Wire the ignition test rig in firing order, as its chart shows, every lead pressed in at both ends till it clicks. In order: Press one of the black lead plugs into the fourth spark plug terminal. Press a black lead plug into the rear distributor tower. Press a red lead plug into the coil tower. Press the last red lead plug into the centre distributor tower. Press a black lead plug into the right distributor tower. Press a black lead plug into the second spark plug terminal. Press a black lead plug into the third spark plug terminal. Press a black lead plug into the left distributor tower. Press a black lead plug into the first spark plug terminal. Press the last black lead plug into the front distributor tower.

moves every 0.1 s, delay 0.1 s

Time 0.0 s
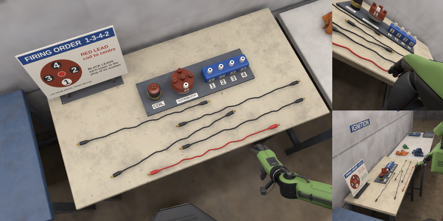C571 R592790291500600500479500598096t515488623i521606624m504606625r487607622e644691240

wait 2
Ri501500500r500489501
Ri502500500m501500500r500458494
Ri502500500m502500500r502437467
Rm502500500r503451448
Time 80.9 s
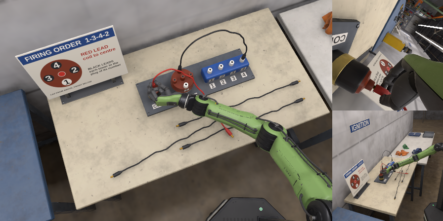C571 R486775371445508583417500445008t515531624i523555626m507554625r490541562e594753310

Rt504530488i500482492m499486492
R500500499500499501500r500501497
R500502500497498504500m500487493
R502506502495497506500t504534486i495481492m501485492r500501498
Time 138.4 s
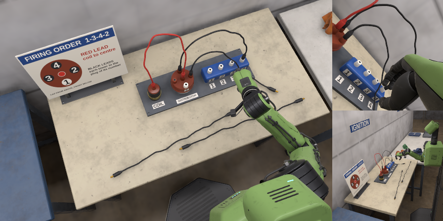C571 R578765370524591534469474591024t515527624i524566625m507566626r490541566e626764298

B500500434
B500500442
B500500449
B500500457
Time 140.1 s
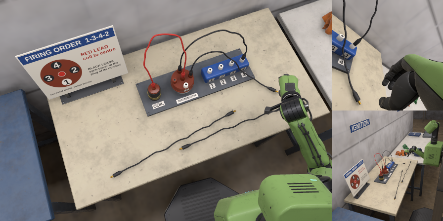C571 R618767364530593521505477597024t515527624i524566625m507566626r490541566e642765279

R509508519497512507500
R510510520496513507500
R510512520495514508500
R510514519495514508500
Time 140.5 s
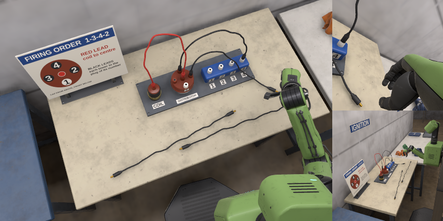C571 R621771371523597511524483596024t515527624i524566625m507566626r490541566e638765286

R509516517495513507500
R508518514494511506500
R506520512494510505500
R504521508494507504500
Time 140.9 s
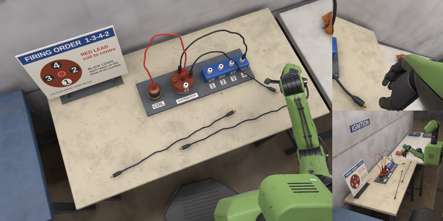C571 R624778378514599500542494591024t515527624i524566625m507566626r490541566e633764293

R503520504495505503500
R501513501
R501505500
hold
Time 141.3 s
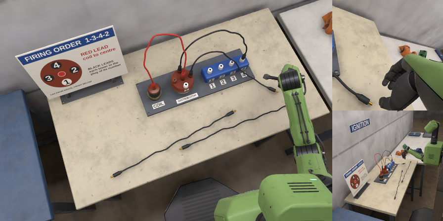C571 R625785379510599493548501588024t515527624i524566625m507566626r490541566e630764295

hold
hold
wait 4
R499508500500500501500
R497517501500499502500
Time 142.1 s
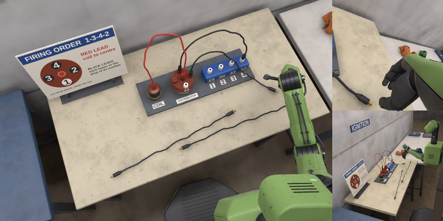C571 R625785379510599494548501588024t515527624i524566625m507566626r490541566e630764295

R496525502500498502500
R496528502501498502500
R496530501501499503500
R496530500501499503500
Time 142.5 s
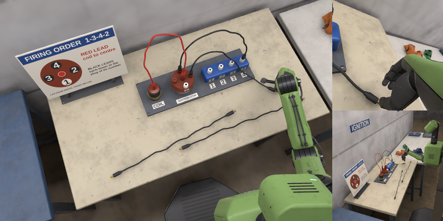C571 R624795380507600494546502589024t515527624i524566625m507566626r490541566e629766292

R498526500
R499522499501499502500
R500517499
R500513499
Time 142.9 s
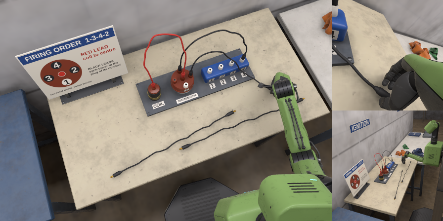C571 R623806380504600495545502589024t515527624i524566625m507566626r490541566e628768289

R500507499
hold
Ri500501500
hold
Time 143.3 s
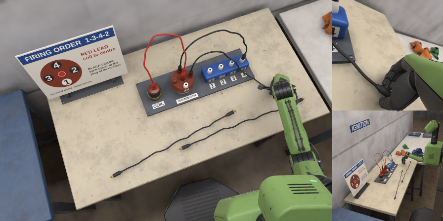C571 R623807380504600497545501590024t515527624i524566625m507566626r490541566e628769288

Rt500504500i500496500m500495500
R500504499i500493500
Rt500504500i500496500m500494499
Rt500504500i500495500m500495500
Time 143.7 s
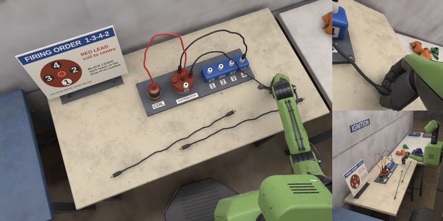C571 R623807380504600497545501590017t515531624i524563625m507562626r490541566e628769288

Ri500495500
Rt500499500i500495500m499500500
Rt501514495i499493497m499492496r500500499
Rt503529488i498487494m499486492r500500497
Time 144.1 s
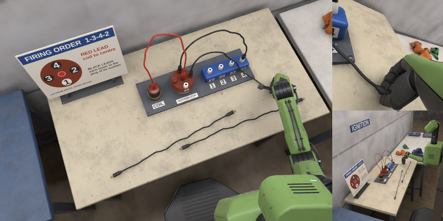C571 R623807380504600497545501590014t515531624i524560626m506560626r490541566e628769288

Rt505537481i497483492m499481490
Rt505537481i497483493m498481490r500500497
Rt505537481i497482493r500500497
Ri497482492
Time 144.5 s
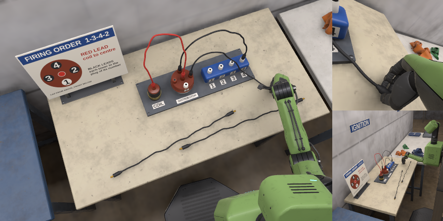C571 R623807380504600497545501590009t515535623i524559625m508558625r490541562e628769288

Rt504536482i496483493r500500497
Rt503533484i496486494m495484491
R499499499500500500500t503529487i497488495m495486493r500501497
R497488497504498500500t503527488i498489496
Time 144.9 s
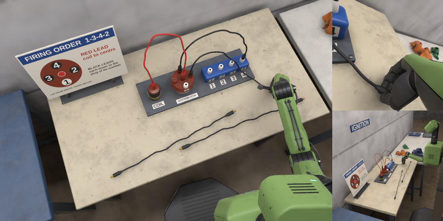C571 R623807380504600496545502590009t516534624i524559625m510558625r490541559e627769288

R494475496509497500500t503527489r500501498
R487464493516495502500r500501499
R480462492520495506500
R473466492523494511500
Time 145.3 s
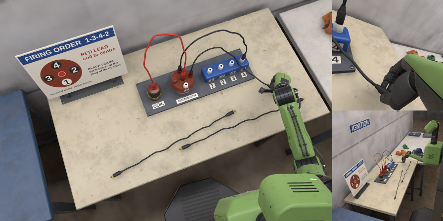C571 R619797378502599512540488591010t516534624i524559625m507558625r490542556e631769283

R470471495523494515500
R468476498521495518500
R467479501519496521500
R466482504517497524500
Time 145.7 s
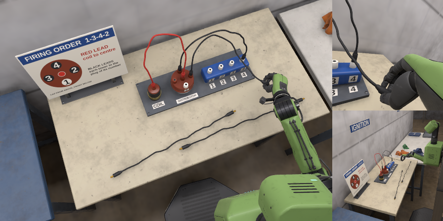C571 R606785378480589541539468587010t516534624i524559625m507558625r490543556e637770272

R467485506515497525500
R469487509513498526500
R469489511511499527500
R470490513509500527500
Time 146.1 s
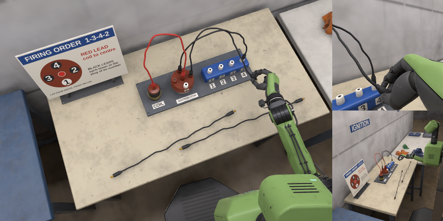C571 R592778382451566557548466581010t516534624i524559625m507558625r490543556e633772268

R469491514508500527500
R469491516507501528500
R467491518506501528500
R467492520504501527500
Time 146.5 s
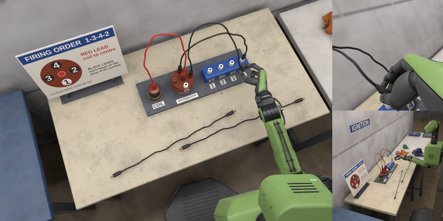C571 R579773388431536563559479577010t516534624i524559625m507558625r490543556e620776270

R467493521503500526500
R470493521502500523500
R476495518501500517500
R487496510500500509500t502526488m499486493
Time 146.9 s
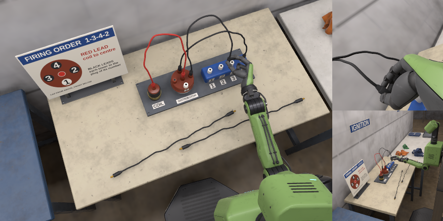C571 R566768397424507564564497577010t516534624i524559625m507558625r490543556e605778276

R496499503
hold
Rt502528488i497487495m498485493
Rt502530487i497486494m498485492
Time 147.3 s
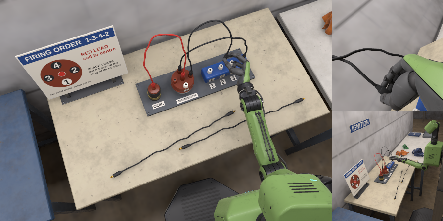C571 R564768399423504564564500577010t516534623i524559625m507558625r490543556e601777279

hold
R500501500
R500506499e500506500
R500513499e500514500
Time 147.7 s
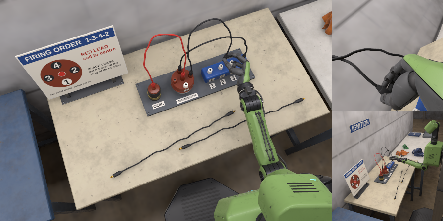C571 R564768399423504564564500577009t515534624i523559625m507558625r490543556e601777279

R500519500e500520500
R500517501e500518500
R500511500e500512500
hold
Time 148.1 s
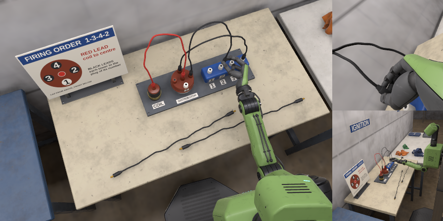C571 R564775399423504564564500577009t515534624i523559625m507558625r490543556e601784279

hold
hold
hold
hold
R498507502502500499500
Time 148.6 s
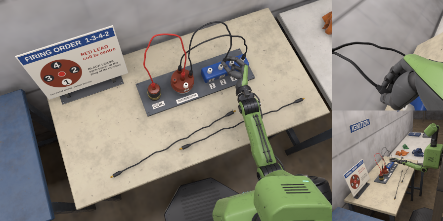C571 R564775399423504564564500577009t515534624i523559625m507558625r490543556e601785279

R497513504503500498500
R498515503502500498500
R499512502
R500510500
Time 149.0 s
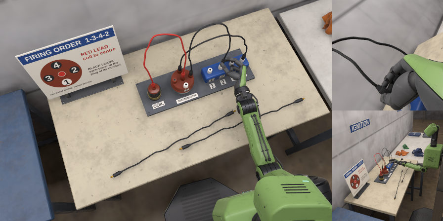C571 R563780400423504564564497577009t515534624i523559625m507558625r490543556e600785279

R500508500
R500507500
R499505500
R499504500
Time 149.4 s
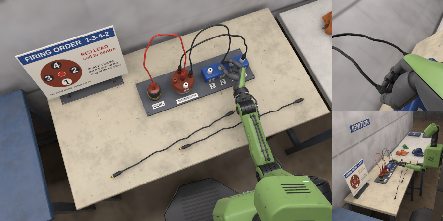C571 R563783400423504564564497577009t515534624i523559625m507558625r490543556e600785279

R500504499
hold
hold
hold
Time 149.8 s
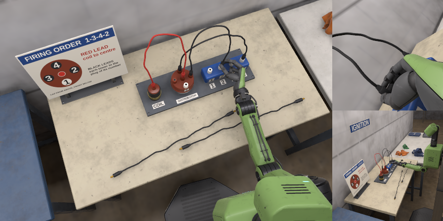C571 R563784400423503564564496577009t515535624i523559625m507559625r490543556e600785279

hold
R500503500500500499500
R499505500500500497500t504535482i497483493m498481489
R498508500501500495500t504536481m498480489
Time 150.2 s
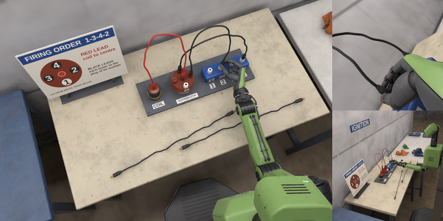C571 R563784400423504564564495577009t515535624i523559625m507559625r490543556e600785279

R499510499
R500512499500500498500i498482492
R500514499
R500517499
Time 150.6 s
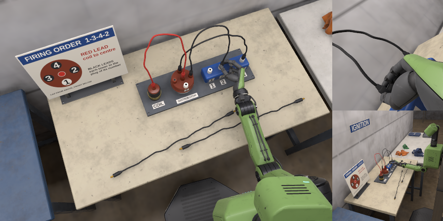C571 R563785400423505564563491577009t516535623i523560625m507559625r490543556e600785280

R500519500
R500520500
Rt503535481
hold
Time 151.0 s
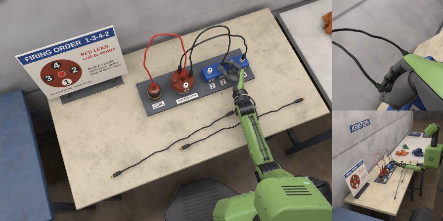C571 R563787400423504564563490577009t518536623i524561625m507559625r490543556e600784280

hold
R500508500498500500500t501519492i498490496m498490495
R500501500499500500500t499500500i499500500m500499500
R500499500500500500500t500499500i500501500m500501500
R501499499t500498500i500502500m501502500
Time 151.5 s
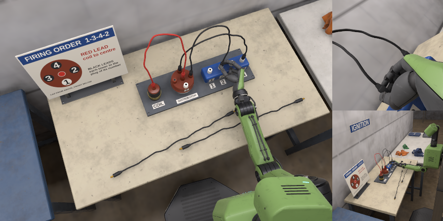C571 R563787400423504564563490577012t518534623i524562625m507560626r490543556e600785280

R505498495501500499500t500497500i500504500m500504500
R511496491502500497500t499496500i500505500m500506500r500499502
R517494484504500493500t498495501i500502500m499504500r500499505
R522492480504500488500r500499505
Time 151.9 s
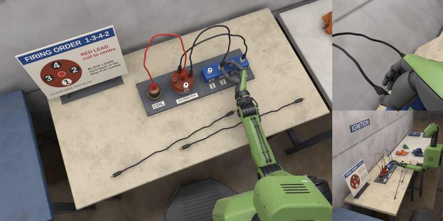C571 R566786398423505564563487577021t517530623i524567625m507566626r490542557e602785278

R522492477502500482500r500499506
R519491477501500477500t499499500r500499505
R512493479498500474500t499500500
R507495482496500472500
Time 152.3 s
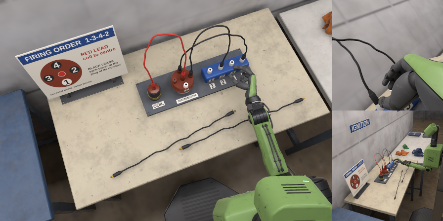C571 R574783388427524564557469576024t516528624i524566625m507566626r490540565e613786270

R502496486494500472500r500500501
R500498487492500472500
R497498489490499473500
R495499490489498473500
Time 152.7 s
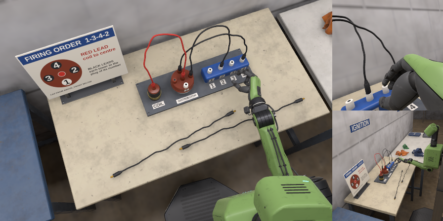C571 R576783382444557560542457580023t515528624i524566625m507566626r490540566e616786266

R493500491487496474500
R492502492486495475500
R491501493487493478500
R491502494487492481500
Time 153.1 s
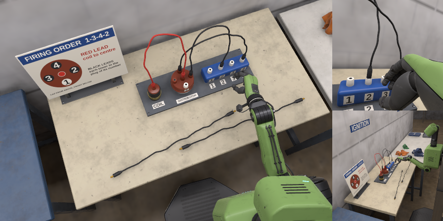C571 R574784378466583544522461590023t515528624i524566625m507566626r490540566e610786271

R492502495489492483500
R493501497490492486500
R495501498494495492500
R498500499497498497500
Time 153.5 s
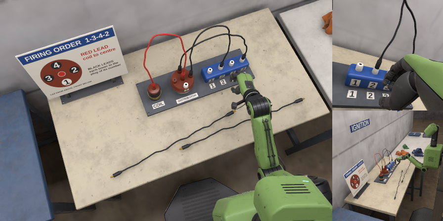C571 R572785376481594528504472596023t515528624i524566625m507566626r490540566e602785278

hold
hold
B499500500
B492500504
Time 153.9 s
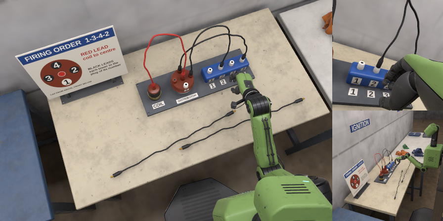C571 R572785376482595527503473596023t515528624i524566625m507566626r490540566e601785280

B480500513
B465499523
R500497496 B451499531
B442498536
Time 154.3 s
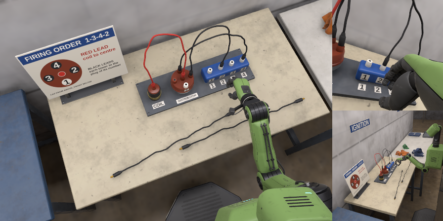C571 R568786367481595525499474596023t515528624i524566625m507566626r490540566e601785274

B437498539
R500500500 B437498540
B441498536
B449498532
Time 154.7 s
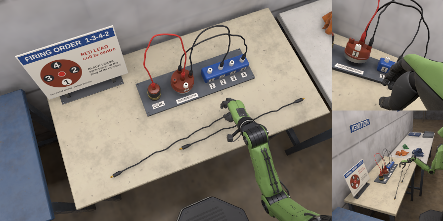C571 R560785342478595524488473596023t515528624i524566625m507566626r490540566e603785254

B460499525
B474499515
R500502502 B489500504
B498500489
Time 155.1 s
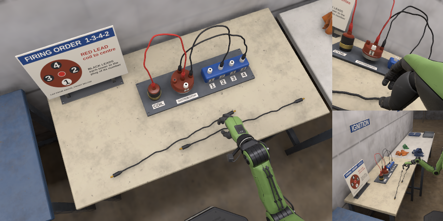C571 R557785327476594523482473595023t515528624i524566625m507566626r490540566e606785241

B501500469
R500500501 B501500451
B500500442
R503499498 B500500442
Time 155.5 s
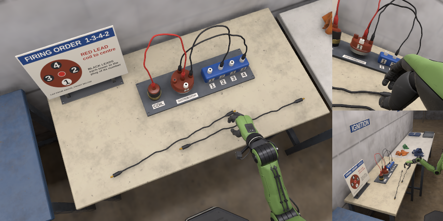C571 R571786330479595524492473596023t515528624i524566625m507566626r490540566e611785238

R501500500 B500500452
B500500468
R498500501
R498500500
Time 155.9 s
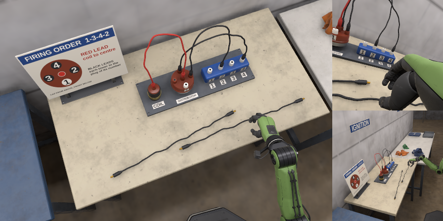C571 R590786329482595527503473596023t515528624i524566625m507566626r490540566e618785233

hold
hold
hold
hold
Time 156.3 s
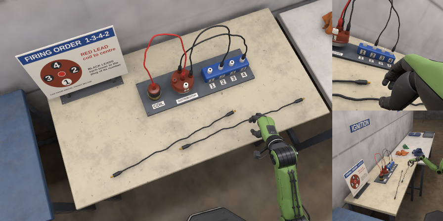C571 R589785329482595527503473596023t515528624i524566625m507566626r490540566e618785233

R495496505500497497500
R490493511500494495500
R486491517499492493500
R485491519498491491500
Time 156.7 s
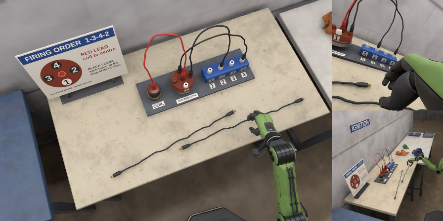C571 R587784332485595526497474596023t515528624i524566625m507566626r490540566e616784236

R484490520498489490500
R484490521497488489500
R483491522496487488500
R482492522496487489500
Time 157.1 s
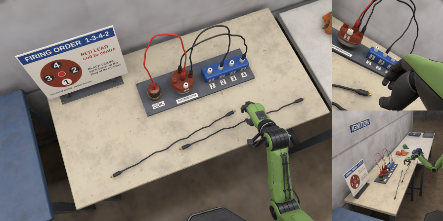C571 R581780340495598520478479595023t515528624i524566625m507566626r490540566e608779248

R484496519495488490500
R486499516494488490500
R488503514494489491500
R490508512495491493500
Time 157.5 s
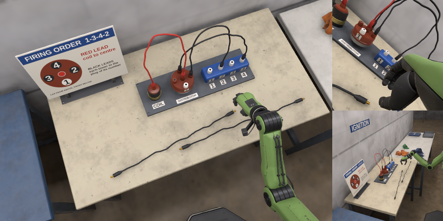C571 R575779348507599512459492591023t515528624i524566625m507566626r490540566e601770259

R493514508495494495500
R496517505495496496500
R498512502
hold
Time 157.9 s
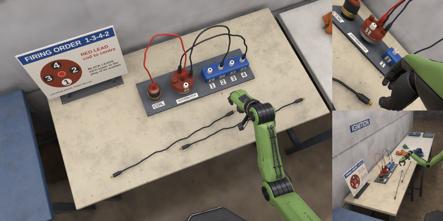C571 R573785351514599506452502588023t515528624i524566625m507566626r490540566e599765264

hold
hold
R498509500
R497518500499501501500
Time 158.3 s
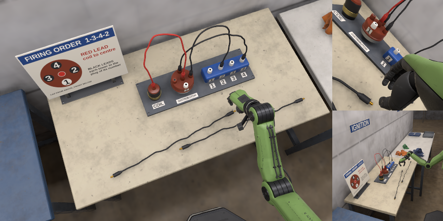C571 R573785351514599506452501588023t515528624i524566625m507566626r490540566e599765264

R497526499
R498528499500501501500
R498531498500501501500
R498530498
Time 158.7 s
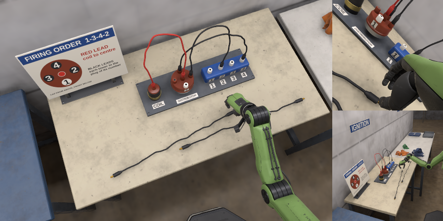C571 R572796351512599505453502588023t515528624i524566625m507566626r490540566e599767262

R499526499500501501500
R500523498
R500517499
R500512499
